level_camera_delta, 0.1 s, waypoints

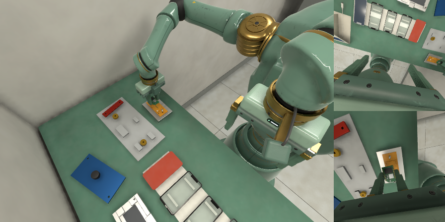R -87 576 462, -1 100 0, 75 0 66, 29. L 167 331 145, 0 100 0, -69 0 72, 110. Base. Camera 657, -4 82 57, 100 5 0

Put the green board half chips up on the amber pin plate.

R511537502500502499491 L500500500500500500500 B500500500
